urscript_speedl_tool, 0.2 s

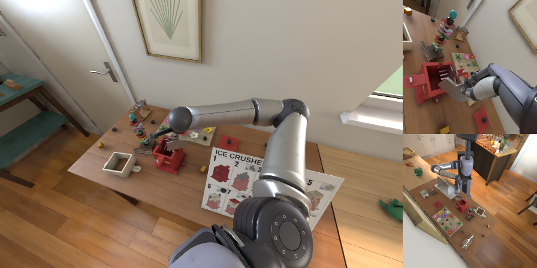R -106 448 359, -7 100 -6, -26 4 96, 1, tips 14 31 104, 20 44 106, 5 44 105, -8 36 47. Base. Head -35 50. Camera 685, 0 77 64, 100 0 0

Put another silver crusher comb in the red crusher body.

speedl(in_tool([0.055, 0.002, 0.009, -0.05, 0.06, 0.67]), a=5)
rq_move(255)
set_thumb([0.000, 0.000, 0.000])
set_index([0.000, 0.000, 0.000])
set_middle([-0.002, 0.004, 0.005])
set_ring([0.000, 0.000, 0.000])
set_base([0.000, 0.000, 0.00])
set_head([0.00, 0.00])
